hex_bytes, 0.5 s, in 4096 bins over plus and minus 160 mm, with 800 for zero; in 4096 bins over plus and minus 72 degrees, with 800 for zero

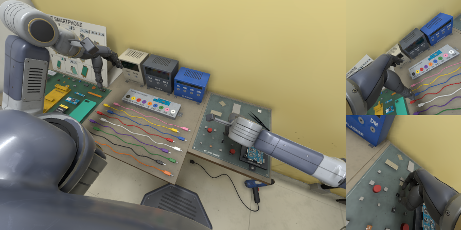R 243 549 293, 2 100 3, 46 -4 89, 0, tips 18 35 107, 19 54 107, 7 44 68, -10 40 60, -21 40 54. L -229 336 406, 0 100 0, -37 0 -93, 96, tips 15 12 123, 21 -106 124, 4 -106 125, -13 -107 122, -28 -104 102. Base. Camera 571, 0 83 56, 100 0 0

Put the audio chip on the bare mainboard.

31A83A7D57FF8017F2FFF7FC8117FC8027F480080180E7E28028147E57FA8107E78068017FD800800800000800800800800800800800800800800800800800800800800800800
